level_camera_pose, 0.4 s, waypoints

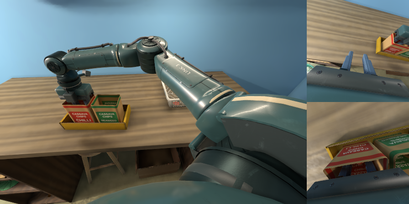R -301 348 364, -1 100 1, 100 1 0, 34. L -522 234 192, -2 69 72, 100 0 4, 30. Base. Head -41 40. Camera 411, 0 64 77, 100 0 0
R425587341499600501600501500034 L370558298498569572600500504030 B500500500 E500500

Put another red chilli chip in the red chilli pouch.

R425589341499600501600501500033 L370559298498569572600500504030 E501500
